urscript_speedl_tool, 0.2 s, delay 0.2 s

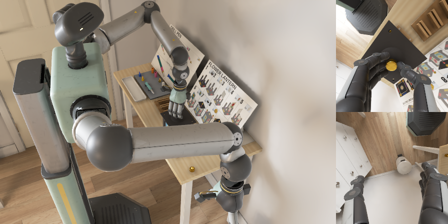R 165 855 491, 0 100 0, -24 0 97, 126, tips 0 -75 145, 23 74 147, 0 74 147, -23 74 147. L 49 1026 1131, -2 100 -4, 47 5 88, 22, tips 0 19 145, 23 -14 146, 0 -20 148, -23 -14 146. Base. Camera 1209, 0 67 74, 100 0 0

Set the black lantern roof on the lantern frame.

speedl(in_tool([0.000, 0.000, 0.000, 0.00, 0.00, 0.00]), a=5) # right
rq_move(0) # right
set_thumb([0.000, 0.000, 0.000]) # right
set_index([0.000, 0.000, 0.000]) # right
set_middle([0.000, 0.000, 0.000]) # right
set_ring([0.000, 0.000, 0.000]) # right
speedl(in_tool([-0.004, 0.005, 0.019, 0.00, 0.00, 0.00]), a=5) # left
rq_move(243) # left
set_thumb([0.000, -0.007, -0.003]) # left
set_index([0.000, 0.005, 0.000]) # left
set_middle([0.000, 0.000, 0.000]) # left
set_ring([0.000, 0.006, 0.000]) # left
set_base([0.000, 0.000, 0.00])
